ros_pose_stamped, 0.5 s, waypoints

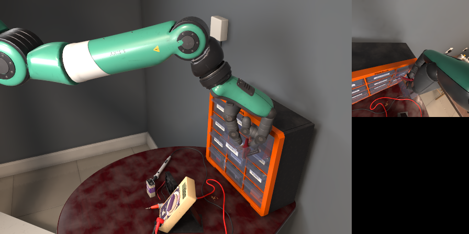R 861 223 221, 0 10 -100, 100 1 0, 6, tips 21 39 153, 24 77 155, 9 54 83. Camera 926 -356 610, -33 80 -50, 93 38 0
pose: {position: {x: 0.8605, y: 0.2230, z: 0.2209}, orientation: {x: -0.702, y: -0.710, z: -0.034, w: 0.035}}
gripper: {position: 0.0060}
thumb: {thumb_x: 0.0209, thumb_y: 0.0392, thumb_z: 0.1530}
index: {index_x: 0.0235, index_y: 0.0769, index_z: 0.1548}
middle: {middle_x: 0.0091, middle_y: 0.0543, middle_z: 0.0830}

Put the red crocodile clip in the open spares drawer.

pose: {position: {x: 0.8596, y: 0.2226, z: 0.2329}, orientation: {x: -0.702, y: -0.710, z: -0.034, w: 0.035}}
gripper: {position: 0.0063}
thumb: {thumb_x: 0.0211, thumb_y: 0.0389, thumb_z: 0.1530}
index: {index_x: 0.0235, index_y: 0.0777, index_z: 0.1548}
middle: {middle_x: 0.0081, middle_y: 0.0544, middle_z: 0.0924}
